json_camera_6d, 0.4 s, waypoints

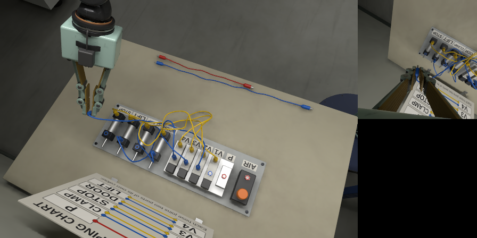R -255 -36 691, -26 72 64, 96 21 17, 12. Camera 839, -8 -37 -92
{"arm": {"position": [-0.255, -0.036, 0.691], "rotation": [0.011, -0.661, 0.751, 0.964, 0.206, 0.167], "gripper": 0.012}}

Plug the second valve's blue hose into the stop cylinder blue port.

{"arm": {"position": [-0.259, -0.005, 0.763], "rotation": [0.226, -0.289, 0.930, 0.933, 0.338, -0.122], "gripper": 0.000}}
